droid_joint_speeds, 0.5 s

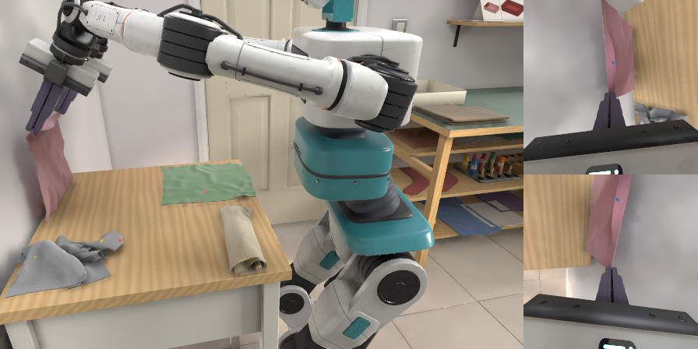R joints 95 23 -78 55 -107 73 -66, 739 -188 1011, 54 9 -84, 83 12 55, 2. L joints 105 4 -95 52 79 -74 -32, 705 33 1030, 55 0 -83, -83 -12 -55, 1. Torso joints 304. Base. Camera 292 841 1270, -7 -91 -41, -100 8 0

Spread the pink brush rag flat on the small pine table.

[-0.07, 0.10, -0.03, 0.20, 0.04, 0.13, 0.09, 1.00, -0.03, 0.09, -0.06, 0.24, 0.13, -0.05, 0.13, 1.00, 0.001, 0.000, 0.000, 0.000]
